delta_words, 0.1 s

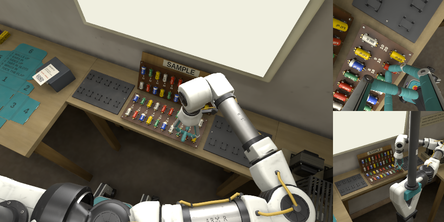R 65 836 341, -1 100 0, -40 0 -92, 32, tips 0 53 154, 6 3 200, -6 3 199. Base. Camera 873, -2 88 47, 100 2 0

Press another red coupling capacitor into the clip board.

R right 1 down 17 near 1 tipaway 0 close 1t500500500i499500500m501500500 B500500500
